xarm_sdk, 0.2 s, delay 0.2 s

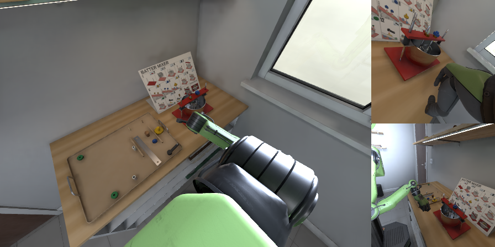R 369 -376 79, 1 -2 -100, 41 -91 2, 16, tips 17 25 106, 17 69 108, 6 44 74, -10 40 66. Base. Head -41 53. Camera 106 -49 667, 46 -40 -80, -65 -76 0
arm.set_servo_cartesian([368.6, -376.3, 79.3, 178.8, 0.1, 24.0])
arm.set_gripper_position(143)
arm.move_thumb(17.4, 25.0, 106.3)
arm.move_index(17.2, 68.9, 107.9)
arm.move_middle(6.4, 43.6, 74.2)
arm.move_ring(-10.0, 40.4, 65.9)
base.move(0.0, 0.0, 0.0)
head.move(-40.8, 52.7)

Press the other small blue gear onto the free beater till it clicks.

arm.set_servo_cartesian([368.8, -376.3, 79.3, 178.7, 0.1, 24.0])
arm.set_gripper_position(144)
arm.move_index(16.8, 68.1, 107.7)
arm.move_middle(6.5, 43.6, 74.3)
arm.move_ring(-10.0, 40.8, 65.7)
base.move(0.0, 0.0, 6.4)
